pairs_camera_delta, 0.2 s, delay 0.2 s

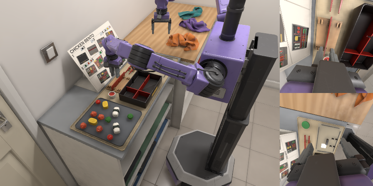R 140 -408 1335, 4 72 69, 100 2 -7, 94. L -148 -112 1211, 4 72 69, 90 28 -34, 24. Base. Camera 850, -4 -72 -69

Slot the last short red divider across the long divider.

R: position x=+0 y=+0 z=+0 | L: position x=+0 y=+28 z=+28 | base forward=+0 left=+0 turn_left=+0.0
